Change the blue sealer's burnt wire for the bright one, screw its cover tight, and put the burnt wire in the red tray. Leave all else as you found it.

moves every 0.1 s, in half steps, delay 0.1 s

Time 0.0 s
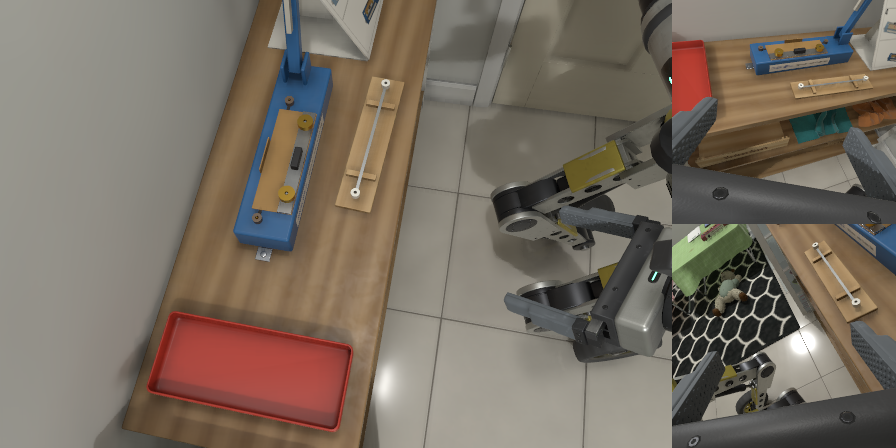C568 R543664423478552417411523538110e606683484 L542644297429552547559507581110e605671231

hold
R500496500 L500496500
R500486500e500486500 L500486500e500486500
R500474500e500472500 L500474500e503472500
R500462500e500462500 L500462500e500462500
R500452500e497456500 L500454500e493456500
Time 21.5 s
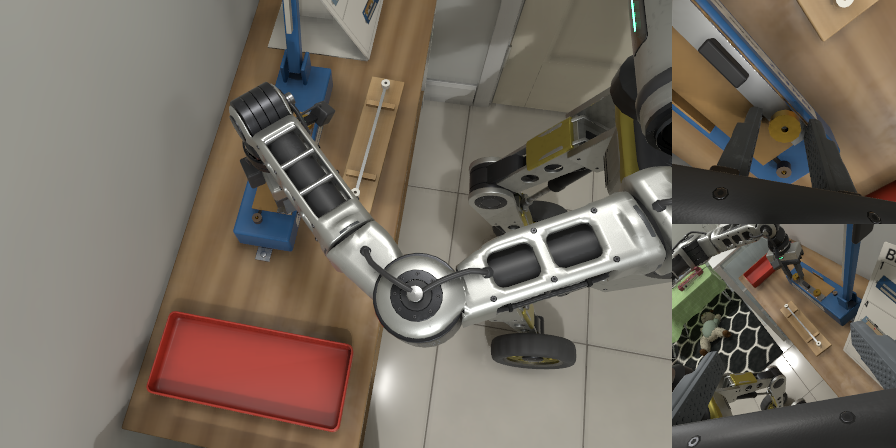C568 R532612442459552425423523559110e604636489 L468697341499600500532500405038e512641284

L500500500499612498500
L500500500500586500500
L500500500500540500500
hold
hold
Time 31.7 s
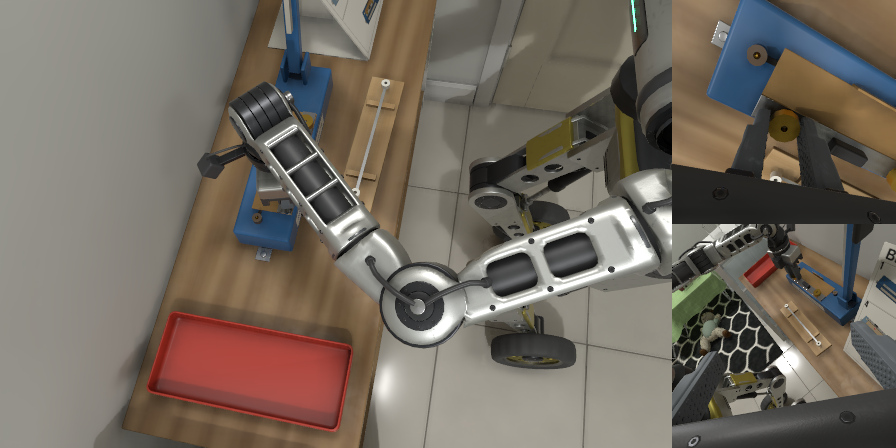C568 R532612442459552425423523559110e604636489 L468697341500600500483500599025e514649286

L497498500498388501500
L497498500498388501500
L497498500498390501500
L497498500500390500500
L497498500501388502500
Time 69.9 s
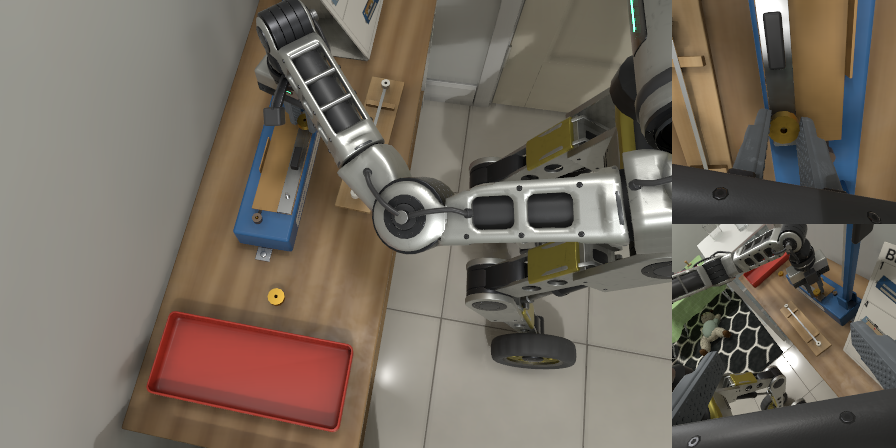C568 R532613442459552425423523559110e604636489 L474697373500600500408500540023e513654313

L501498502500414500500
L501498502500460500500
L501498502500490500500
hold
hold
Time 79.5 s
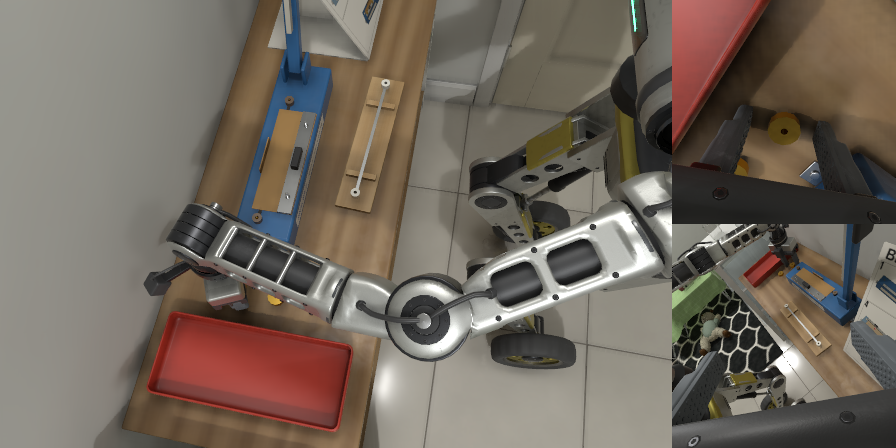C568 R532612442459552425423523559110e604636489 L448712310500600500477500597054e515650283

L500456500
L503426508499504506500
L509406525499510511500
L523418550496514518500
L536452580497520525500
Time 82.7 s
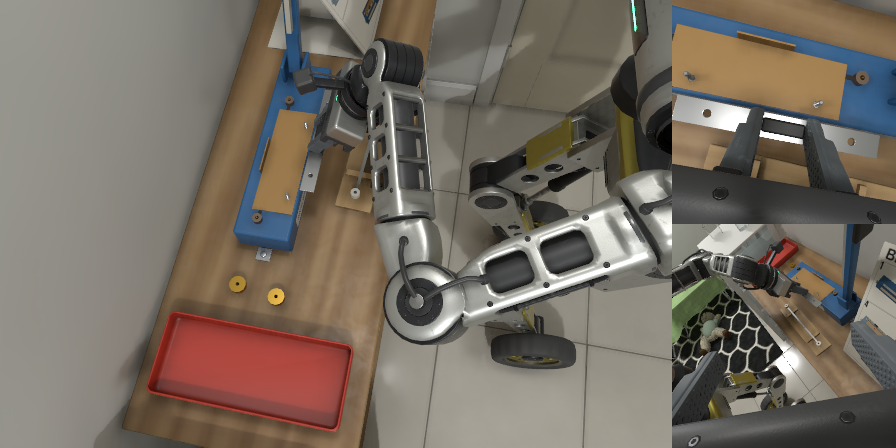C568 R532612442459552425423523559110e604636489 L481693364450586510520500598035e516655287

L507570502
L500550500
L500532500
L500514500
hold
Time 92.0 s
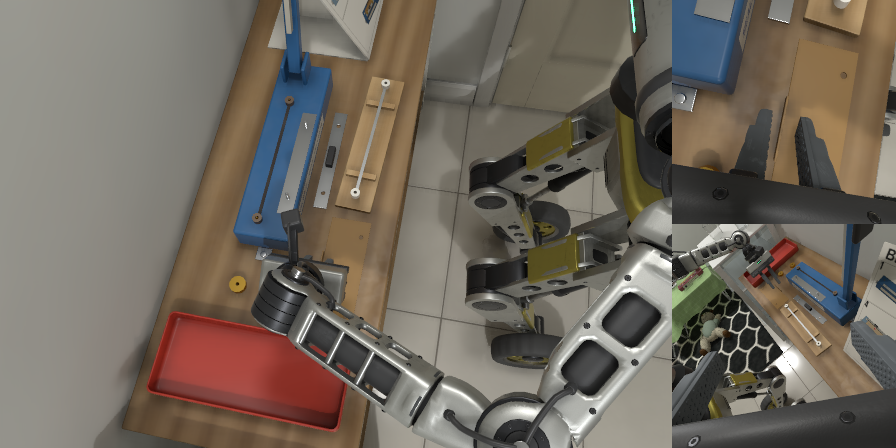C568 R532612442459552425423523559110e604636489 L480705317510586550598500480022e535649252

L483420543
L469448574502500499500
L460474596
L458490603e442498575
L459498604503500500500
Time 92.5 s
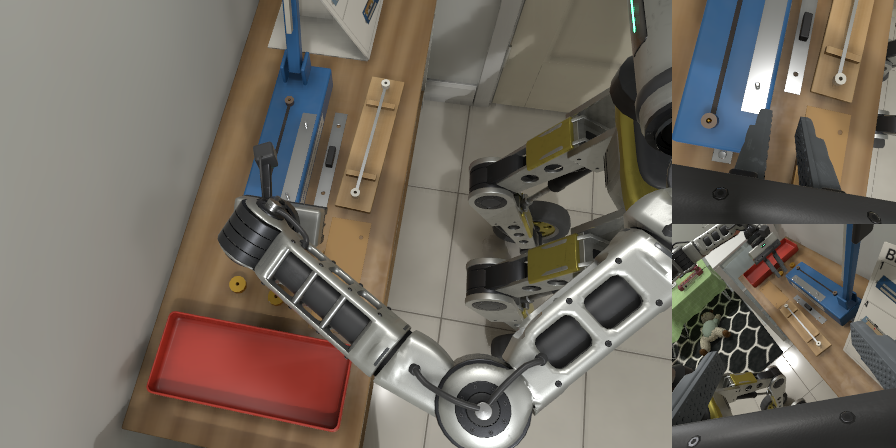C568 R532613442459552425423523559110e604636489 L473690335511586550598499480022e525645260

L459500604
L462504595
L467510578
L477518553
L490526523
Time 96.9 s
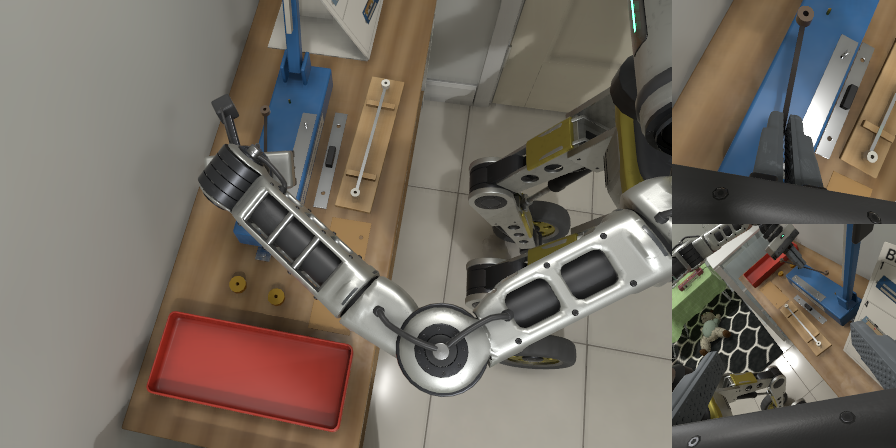C568 R532612442459552425423523559110e604636489 L460687345494585552599500512004e518644270

L485500368500416500500
L485500365502414499500
L486508364500418497500
L488516366499422498500
L491532373500432500500
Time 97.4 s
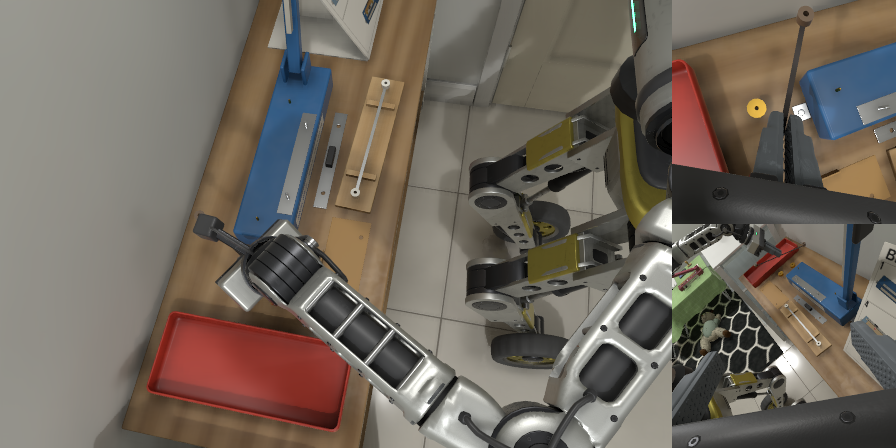C568 R532612442459552425423523559110e604636489 L456687308459585533562499579004e537640247

L493550382500446500500
L493556402499462498500
L496548430499476498500
L498532458500488500500
L499514483
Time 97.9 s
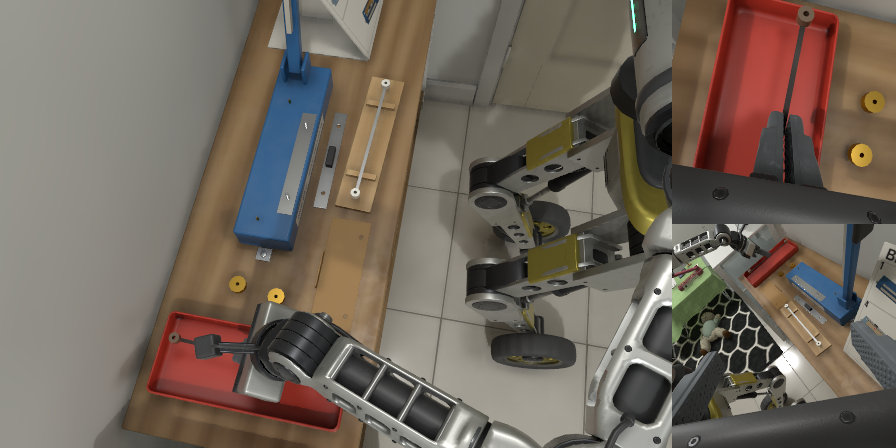C568 R532612442459552425423523559110e604636489 L454699280449586512521499598004e545640242

hold
hold
L501524502
L500546500500498500500e492508506
L500546500
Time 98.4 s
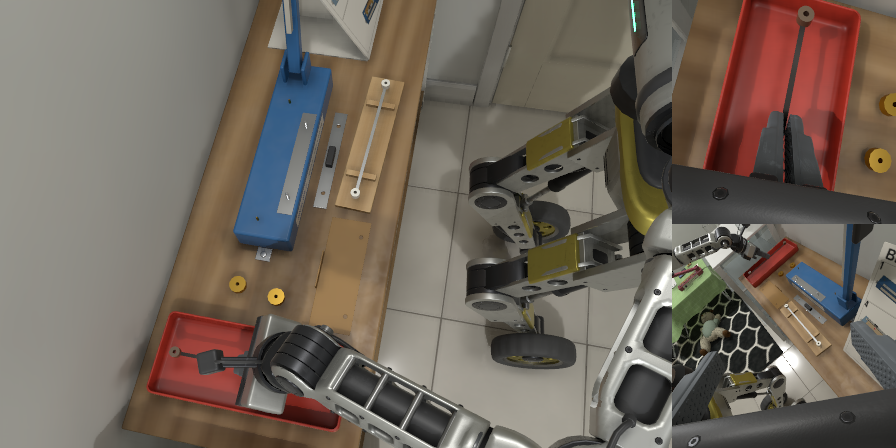C568 R532612442459552425423523559110e604636489 L454703278449585511519499598004e546641242

L498528501
L501516502
hold
hold
hold
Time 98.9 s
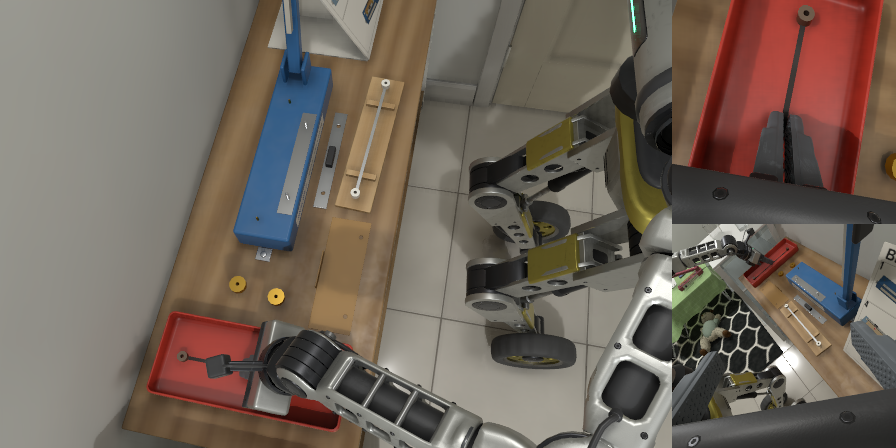C568 R532612442459552425423523559110e604636489 L454710278449585510518499598004e545643243

L500500500500500500514
hold
hold
hold
L500484500
L500454500500502500500
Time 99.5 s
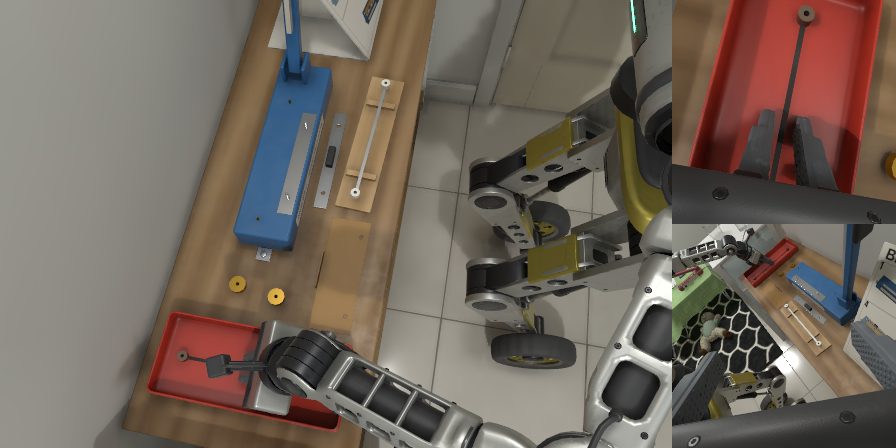C568 R532612442459552425423523559110e604636489 L454710278449585510518499598018e545643243

L506426511500506500500
L516410533500510500500
L531424560500514500500
L545458589499518498500
L554486607499518498500
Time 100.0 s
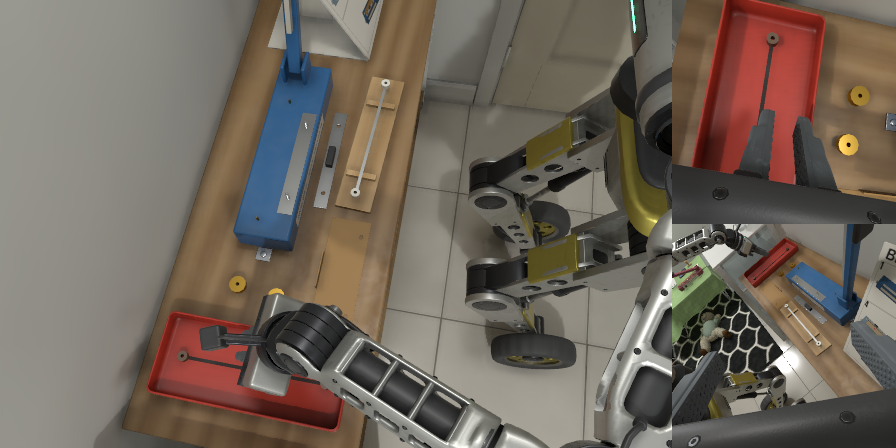C568 R532612442459552425423523559110e604636489 L458692285449585514526499597018e547638240

L558498615500520497500
L558502615500520497500
L558502615499520498500e464512525
L559502613499520498500
L559500613502520499500
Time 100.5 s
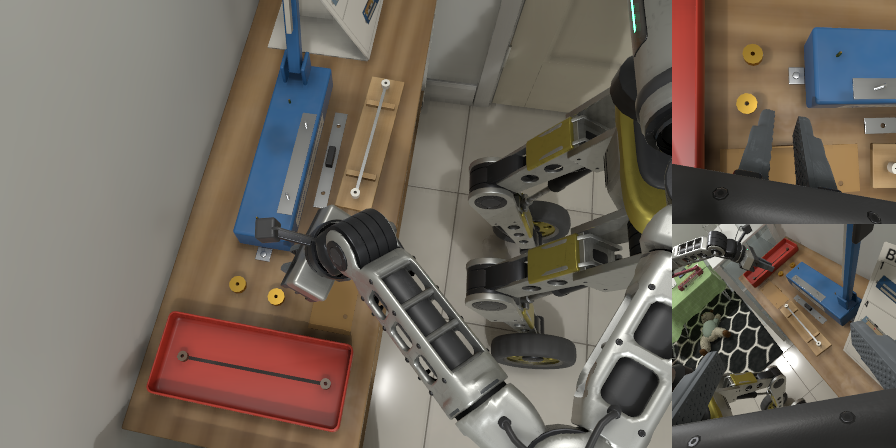C568 R532612442459552425423523559110e604636489 L473690315454586522543500590018e541641245

L559500613502520499500
L559500613499520498500
L559500613499520498500e442522569
L558500612499520498500e444520578
L553500605500518500500e451520583
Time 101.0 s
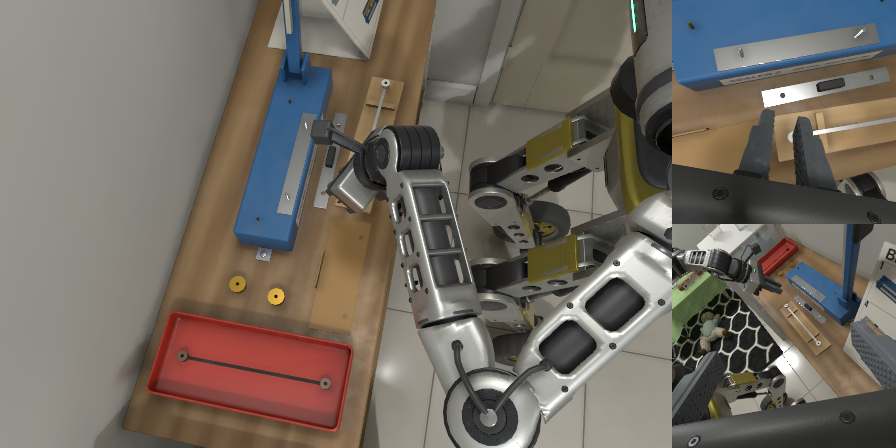C568 R532613442459552425423523559110e604636489 L490690347460587530559500581018e527647260

L549502596500516500500
L536510570499514498500
L520524535500510500500
L507526510500506500500
hold
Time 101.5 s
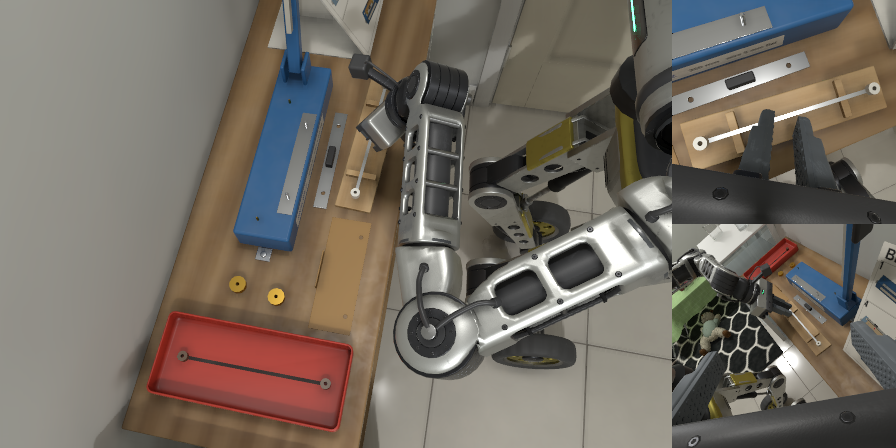C568 R532613442459552425423523559110e604636489 L501693368464587534570500572018e518652277

hold
hold
L499506506502518499500
L499514511502540499500
L498520517500562500500
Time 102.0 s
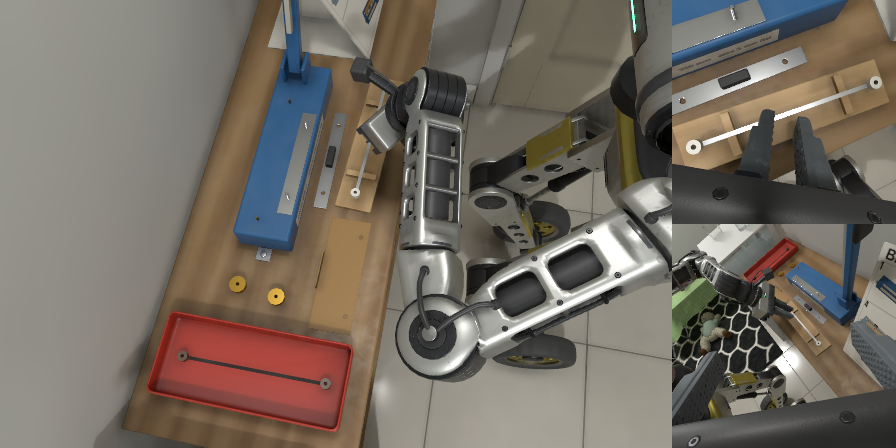C568 R532612442459552425423523559110e604636489 L501695369467587536574500567018e518653277

L500522520500576500500
L499524518500580500500
L498524517501580502500
L501526514503570500500
L503524510503556500500
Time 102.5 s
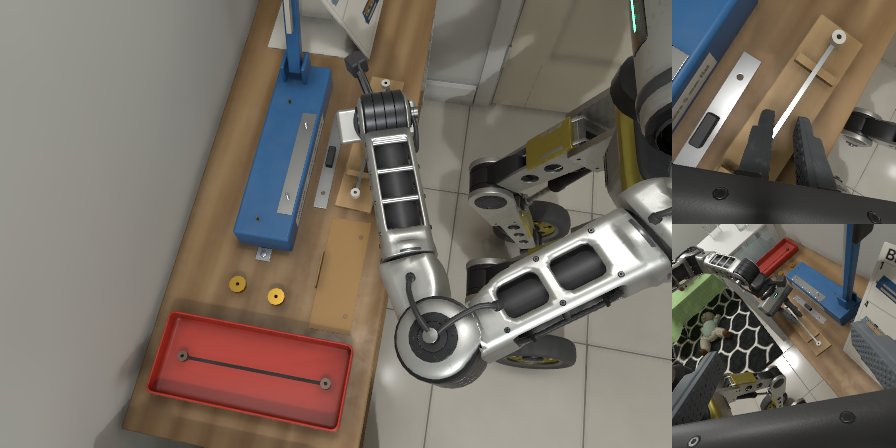C568 R532612442459552425423523559110e604636489 L501701373497587549600500506018e518650276

L504524505500538500500
L501524502498522501500
L500516500
L501504502500502500500
L500500500
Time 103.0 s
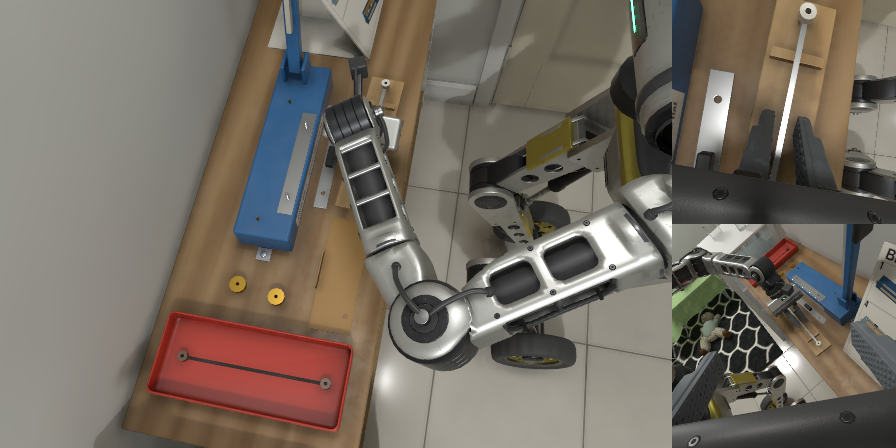C568 R532612442459552425423523559110e604636489 L501707375513587548597500475018e517652280

L500500500
L500500500500500500497
hold
L500500500500500500497
hold
L500500500500500500497
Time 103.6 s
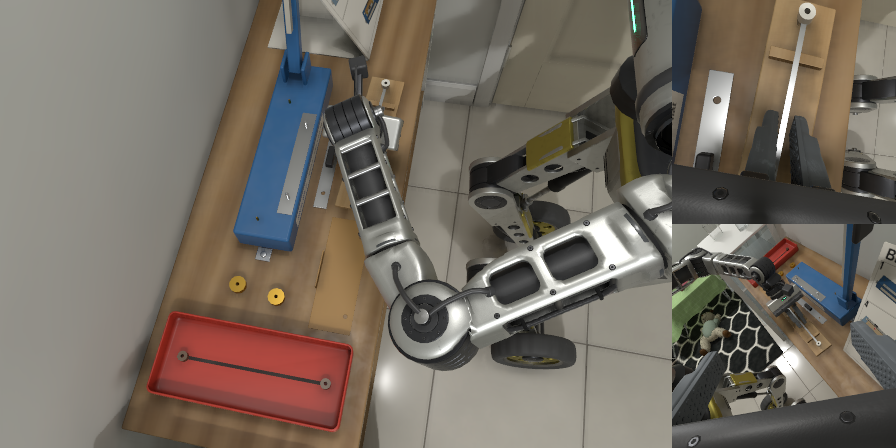C568 R532612442459552425423523559110e604636489 L501707375513587548597500475012e517652280

hold
L500500500500500500497
hold
L500496500
L500480500
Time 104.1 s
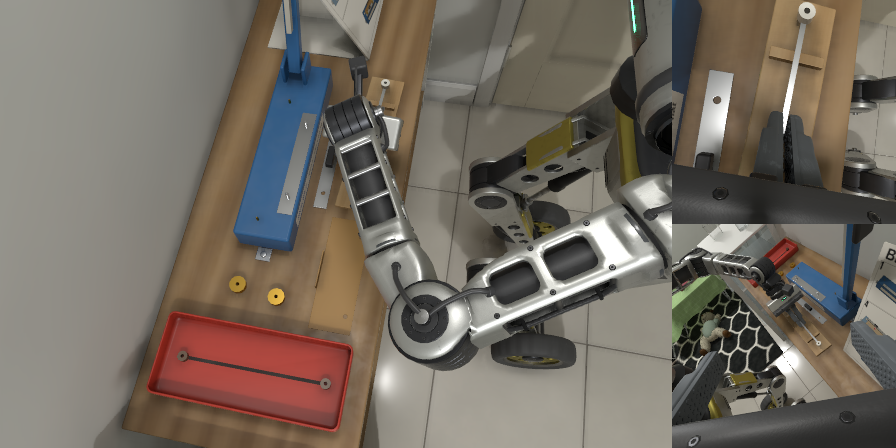C568 R532612442459552425423523559110e604636489 L501707375513587548597500475004e517652280

L499458498
L497432500
L489416496
L455436484500498500500
L420466471500496500500e493472498
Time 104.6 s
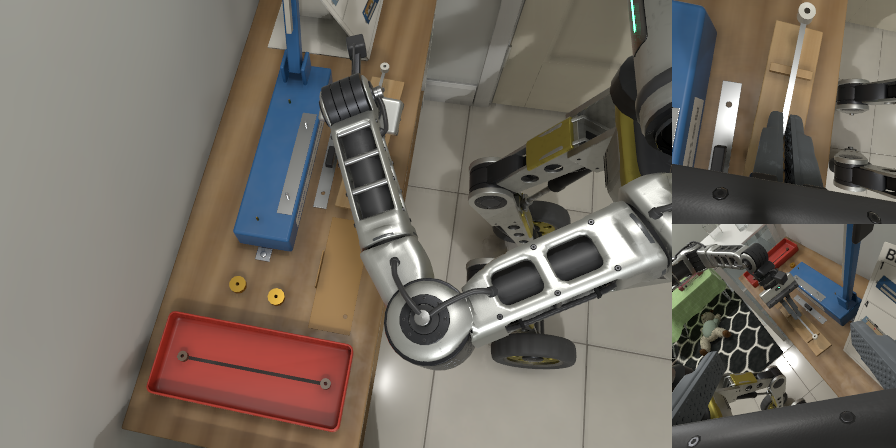C568 R532612442459552425423523559110e604636489 L500694374512587548597500475004e515646279

L400486466500496500500
L395496465500496500500
L395500465500496500500
L400502466500494500500
L424516473
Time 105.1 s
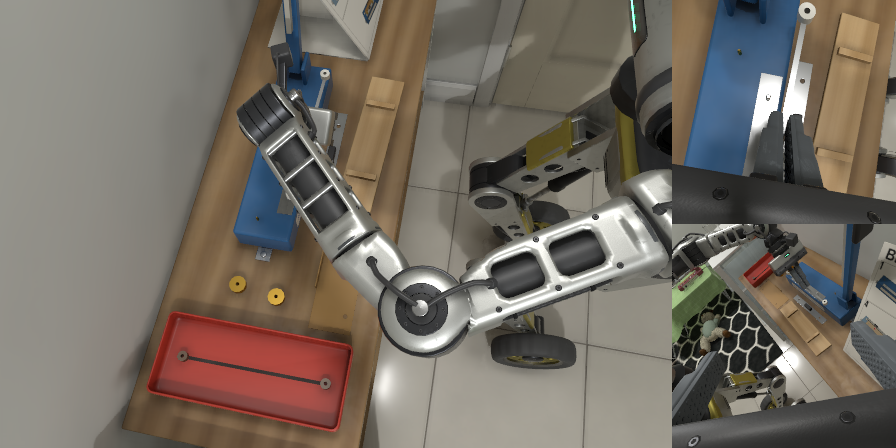C568 R532612442459552425423523559110e604636489 L474689366511587548598499478004e513642282

L449530483
L477532493
L493526498
L500516500
hold
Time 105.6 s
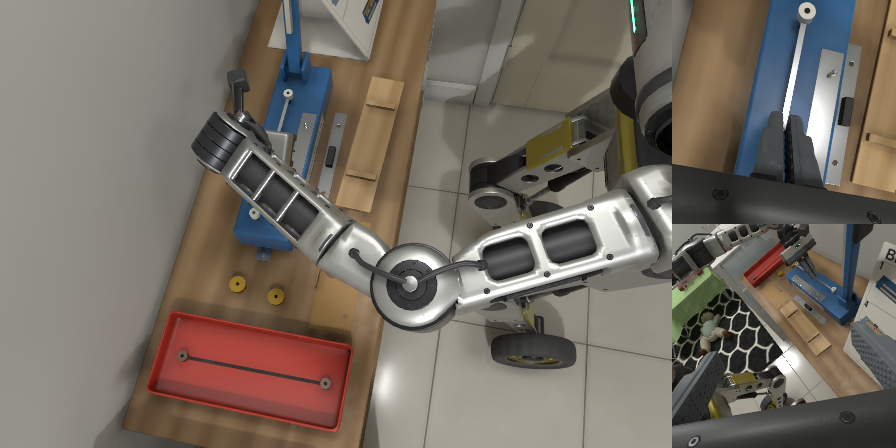C568 R532612442459552425423523559110e604636489 L462695361510587548598499480004e511644288

hold
L500500500
L500502500500498500500
L500506500
L500512500
L500514500
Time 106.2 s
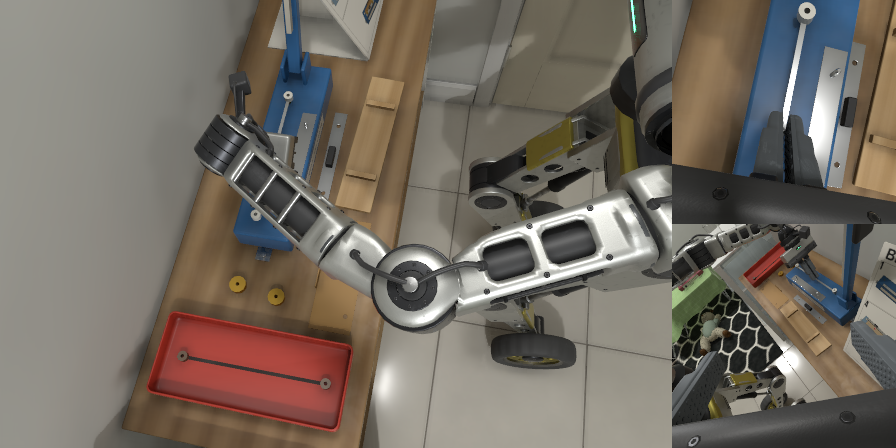C568 R532612442459552425423523559110e604636489 L462696361510587549598500481004e512644288

L500514500
hold
hold
L500502500500500500518
hold
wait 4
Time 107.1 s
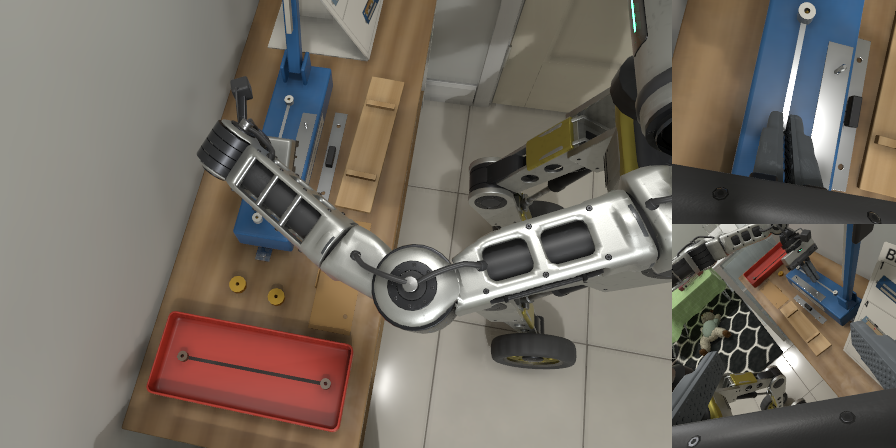C568 R532612442459552425423523559110e604636489 L462699361510587549598500481004e512645288

hold
hold
L499496498
L501472494
L507448482
L523456445
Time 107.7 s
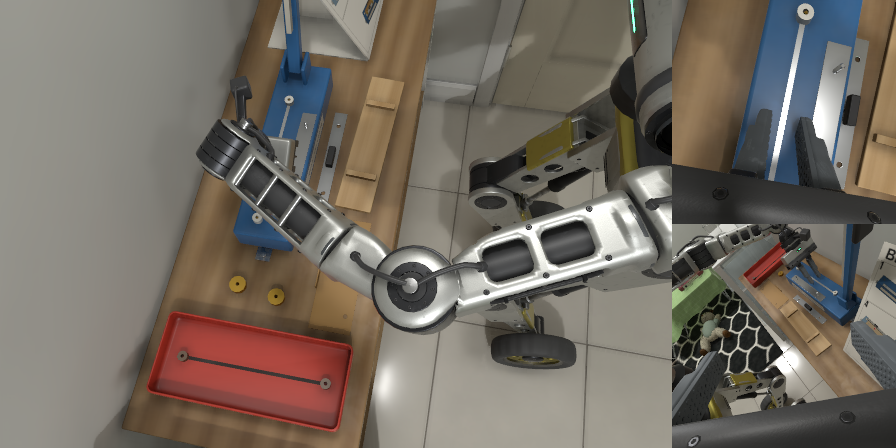C568 R532613442459552425423523559110e604636489 L462696361510587549598499481022e512644287

L538480405498500501500
L545496385
L547500383
L550502384499502498500
L546506386
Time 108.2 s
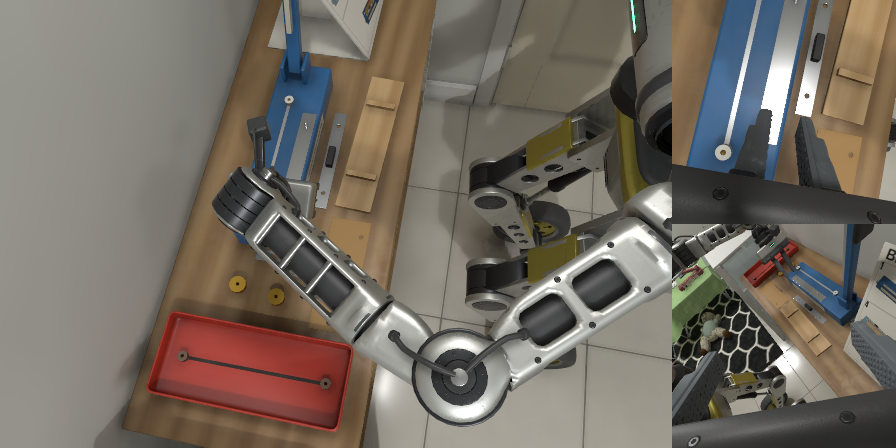C568 R532612442459552425423523559110e604636489 L472690337509587548598501481022e522642264

L536532412
L523558445
L512558476
L502542493497500500500
L499522498
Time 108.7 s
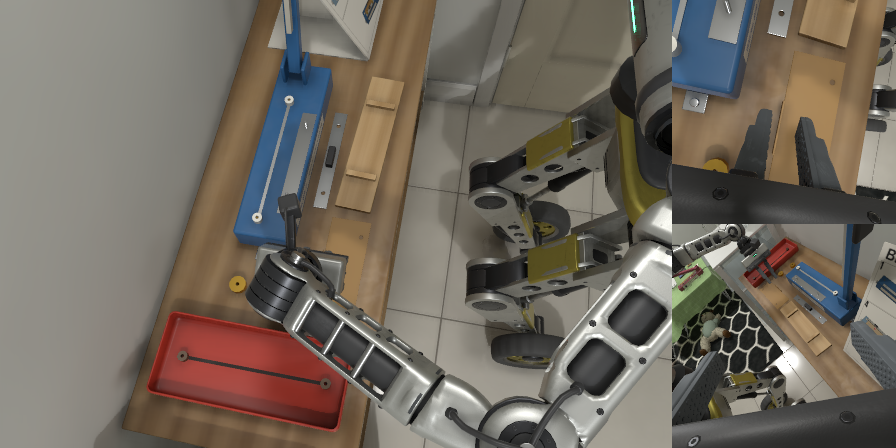C568 R532612442459552425423523559110e604636489 L480700317510587548598500480022e534643250

L500508500
hold
hold
L500520500
L500540500
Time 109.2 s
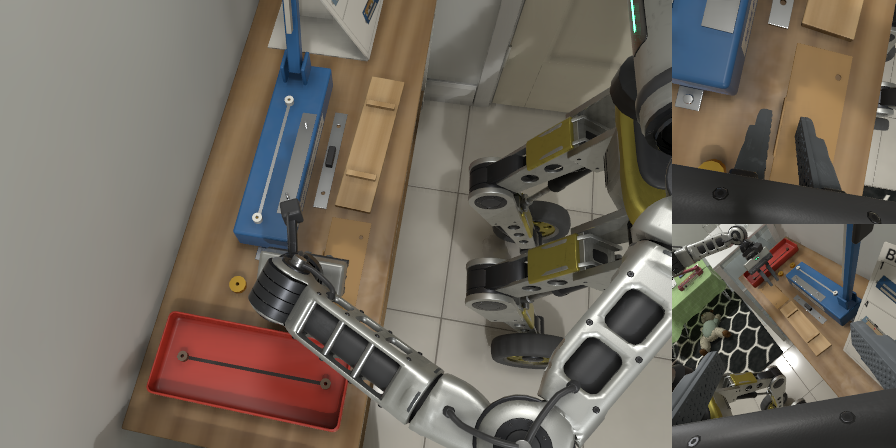C568 R532612442459552425423523559110e604636489 L480703317509588546598500480022e534644251

L500540500
L500528500
L500514500e500498500
hold
hold
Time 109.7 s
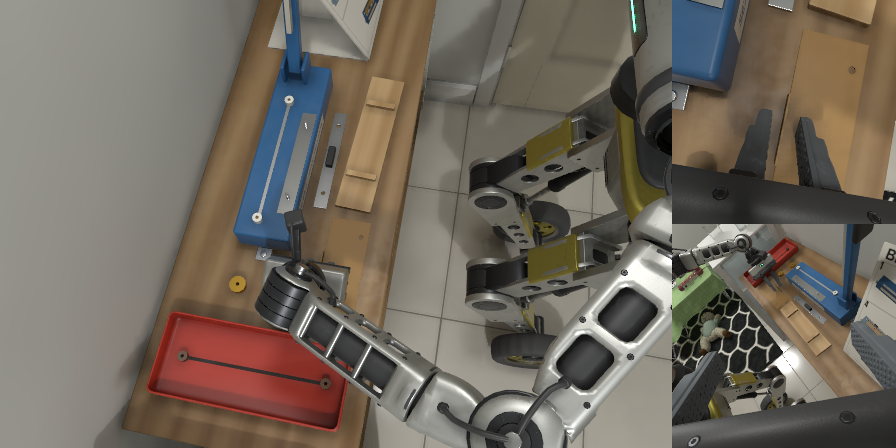C568 R532612442459552425423523559110e604636489 L480711317510588546598500480022e533647252

hold
L500500500501500502497
hold
L500500500500500500497
hold
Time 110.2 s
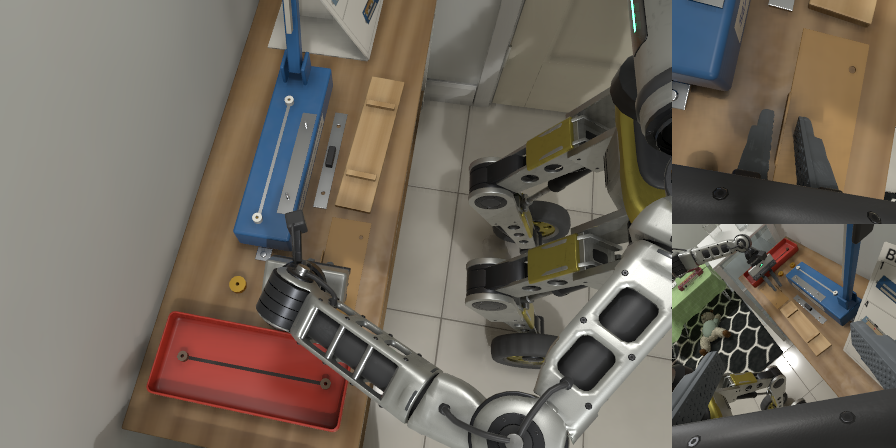C568 R532612442459552425423523559110e604636489 L480711317509588547598501480016e534646252

L500500500500500500497
hold
L500500500500500500497
hold
L500500500500500500497
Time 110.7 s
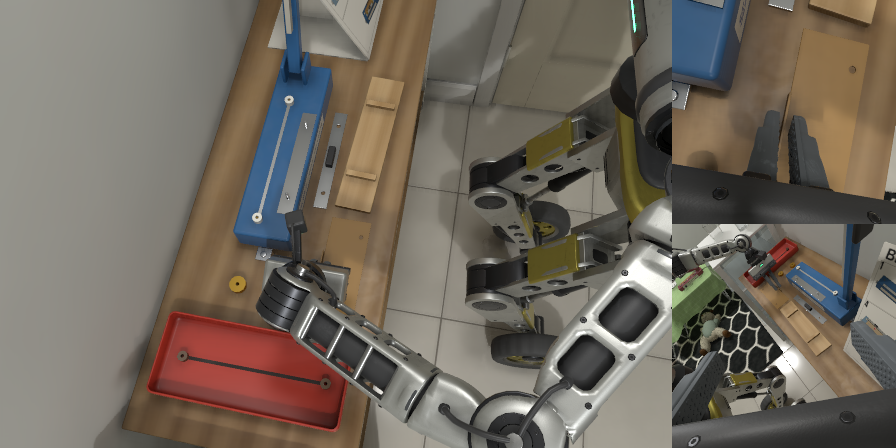C568 R532612442459552425423523559110e604636489 L480711317509588547598500480010e534646252

hold
L500500500500500500497
hold
L500486500
L499464498
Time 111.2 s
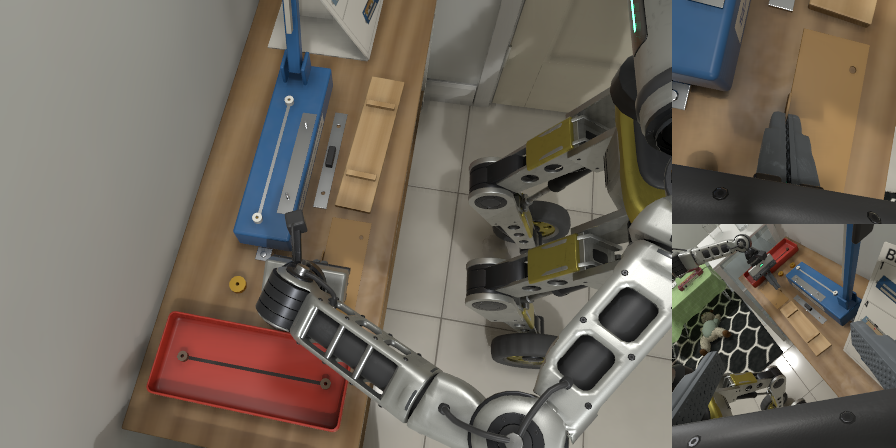C568 R532612442459552425423523559110e604636489 L480711317509588547598500480001e534646252

L498434501
L500406503
L488408527
L469438564
L453470597
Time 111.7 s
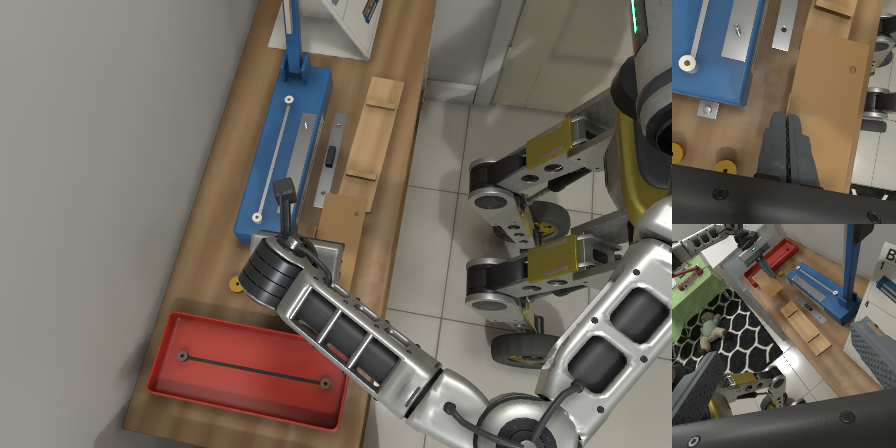C568 R532612441459552425423523559110e604636489 L478691321509588547598501481001e532640251

L446488607
L446496610
L444500611
L450504602
L457508586
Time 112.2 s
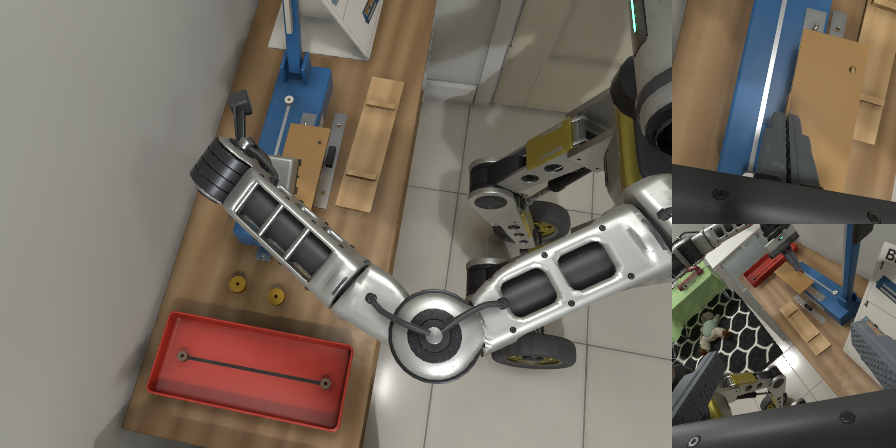C568 R532612442459552425423523559110e604636489 L463688350510588547598500480001e515641275

L469516559
L485524529
L495522506
L499512498
hold
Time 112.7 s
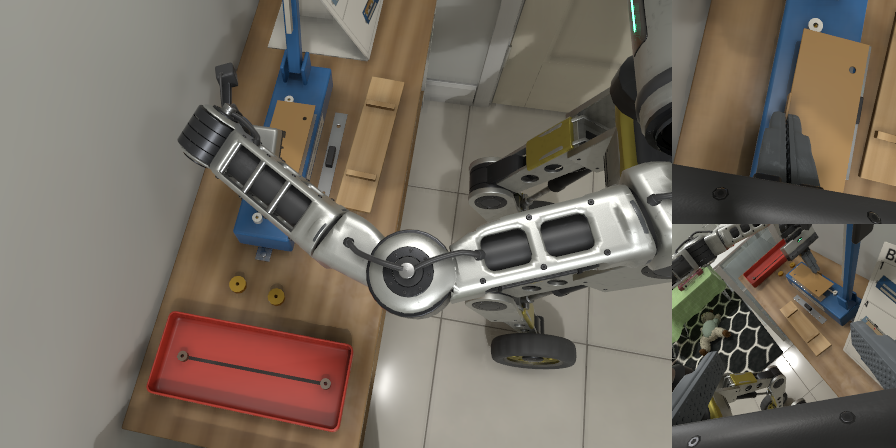C568 R532612441459552425423523559110e604636489 L458692361509588547598500480001e510642291

hold
hold
L500508500
L500516500500498500500
L500518500
L500516500
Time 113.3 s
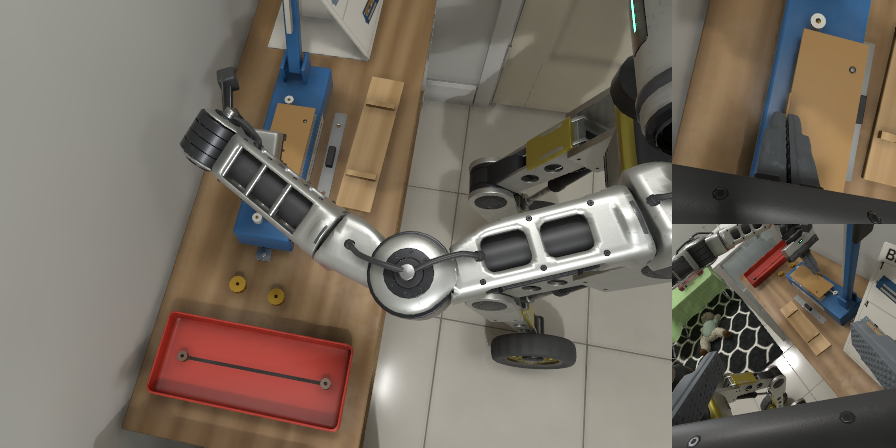C568 R532612442459552425423523559110e604636489 L458694361509588547598500481001e511643291

L500516500
L500514500
L500508500
hold
hold
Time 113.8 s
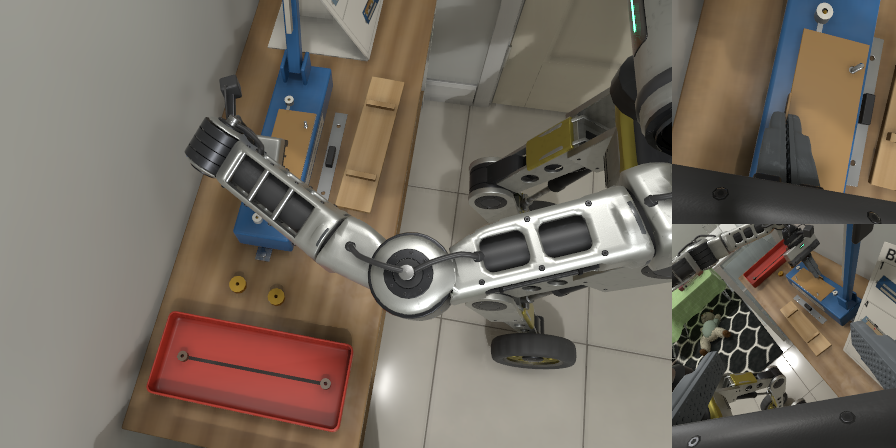C568 R532612442459552425423523559110e604636489 L458698361508588547598500481001e511645291

L500500500500500500540
L500500500500500500540
L500500500500500500535
hold
hold
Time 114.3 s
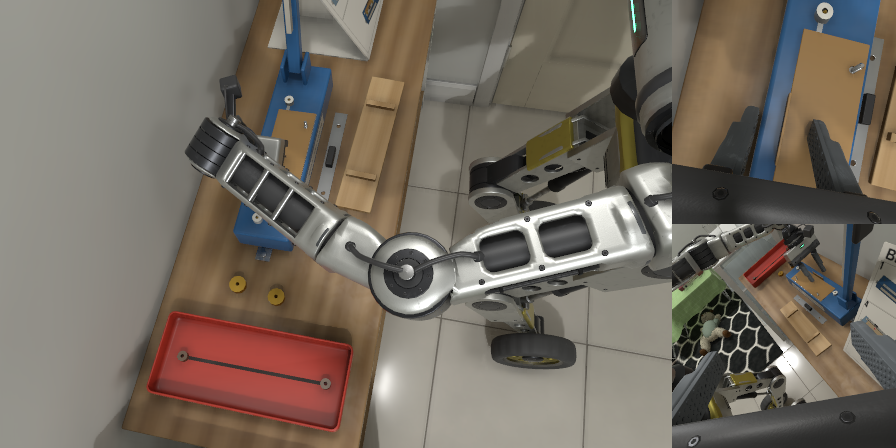C568 R532612442459552425423523559110e604636489 L458698361509588547598500481054e511645291

hold
L501486502500494500500
L504464502500482500500
L512458503500462500500e506476452
L526472508502442499500
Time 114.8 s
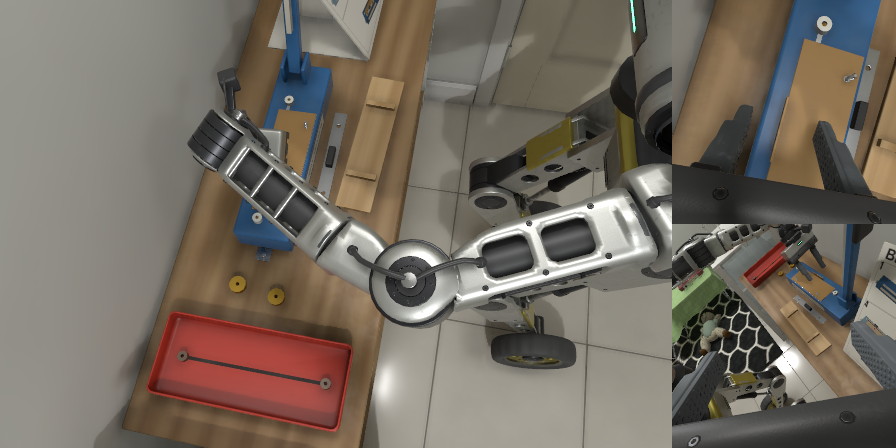C568 R532612442459552425423523559110e604636489 L459693361504588547600501491054e511643289

L537486512503430500500
L541496511503426500500
L543498510502426499500e512504473
L543500510502426499500
L543500510503426500500
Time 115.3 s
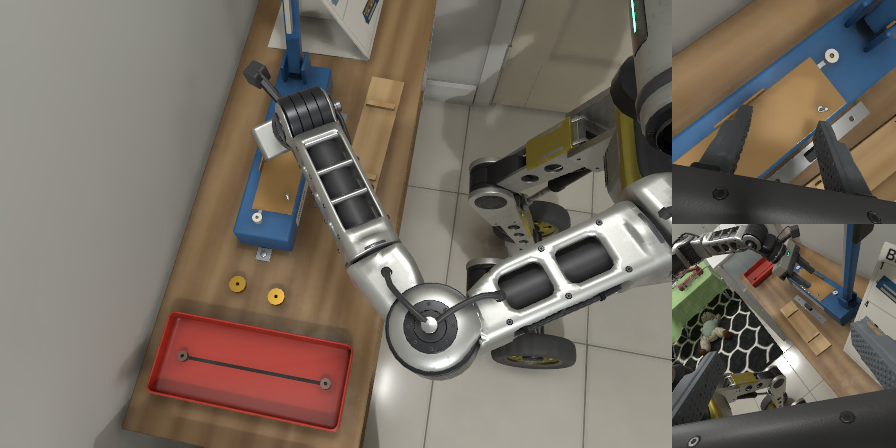C568 R532612442459552425423523559110e604636489 L469690364473587541584501554054e515640276

L546504507503422500500
L549508505502416499500
L541524504500426500500
L528546504501446502500
L516554501500466500500
